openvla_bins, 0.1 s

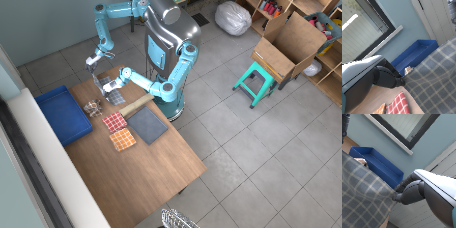R -538 -286 1628, -29 64 71, -74 32 -59, 0, tips 16 39 125, 24 48 125, 5 48 126. L -415 -124 1558, -39 51 76, 75 -30 59, 0, tips 15 -42 125, 17 -54 126, 4 -49 125. Base. Camera 1505, 13 -48 -87

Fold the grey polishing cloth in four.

127 131 132 127 126 129 0 128 128 128 128 128 128 128 128 128 127 131 132 127 125 128 0 128 128 128 128 128 128 128 128 128 128 128 128
